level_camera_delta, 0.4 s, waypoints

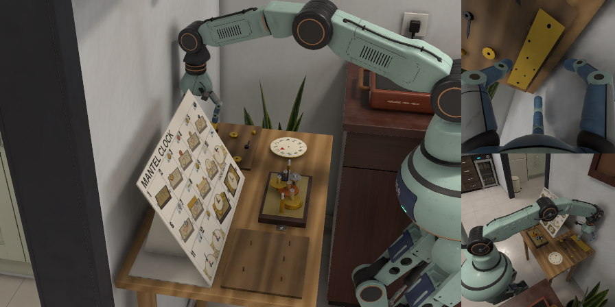R -98 930 1602, -1 100 0, -98 -1 19, 92, tips 0 -54 147, 47 27 147, -46 27 146. Base. Camera 1816, 0 55 83, 100 0 0

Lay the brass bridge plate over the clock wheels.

R504540499500500500500t500500500i500500500m500500500
